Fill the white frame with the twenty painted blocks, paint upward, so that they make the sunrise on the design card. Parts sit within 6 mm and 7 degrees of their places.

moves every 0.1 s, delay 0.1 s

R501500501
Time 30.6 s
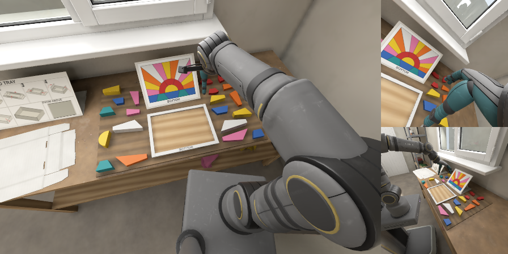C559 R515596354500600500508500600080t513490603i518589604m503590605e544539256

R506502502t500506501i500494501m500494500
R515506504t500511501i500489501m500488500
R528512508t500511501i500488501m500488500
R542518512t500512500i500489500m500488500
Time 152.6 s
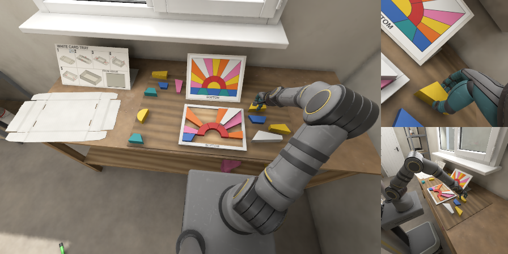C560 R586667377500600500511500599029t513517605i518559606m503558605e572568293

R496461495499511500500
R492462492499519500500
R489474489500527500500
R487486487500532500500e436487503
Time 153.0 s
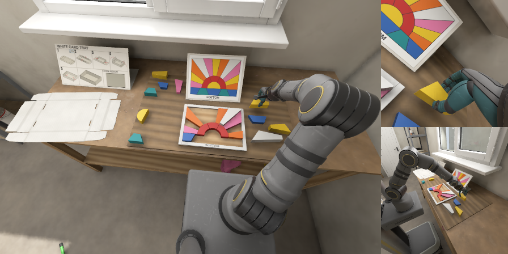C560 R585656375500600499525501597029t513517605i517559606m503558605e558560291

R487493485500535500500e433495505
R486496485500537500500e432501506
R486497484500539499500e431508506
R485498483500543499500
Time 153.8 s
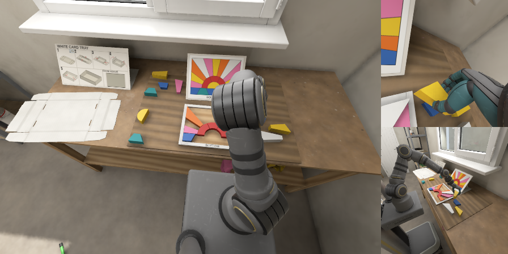C560 R574653362499600500595501530029t513517605i517559606m503558605e516566293

R480500479500551499500
R480500479499551499500
R480500479499550499500
R481500479499550500500
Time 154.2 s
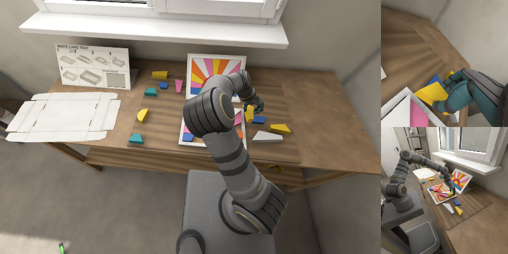C560 R568653356500600501598500478029t513517605i517559606m503558605e508574296

R481500478499550500500
R481501478499550501500
R481503479499549501500
R484507481499545501500
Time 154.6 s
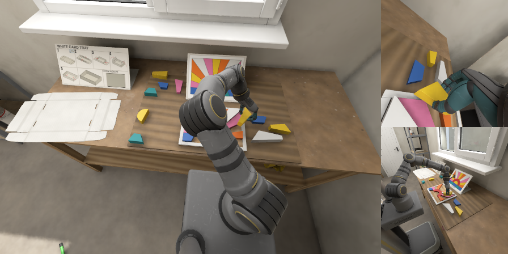C560 R561653349500600501569501428029t513517605i517559606m503558605e508579300

R486512484499538500500
R491517489499526500500
R495518493499515500500
R499513497
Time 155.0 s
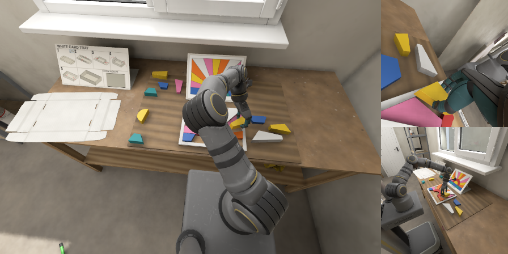C560 R557657344501600501535500406029t513517605i517559606m503558605e509583303

R500507499
hold
hold
hold
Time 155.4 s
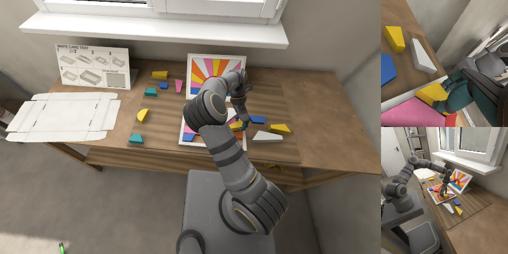C560 R556660343501600500532500405029t513517605i517559606m503558605e509584304

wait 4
R501500499500501501500
R501502498
R501504498
R500505499500501500500
R499505499
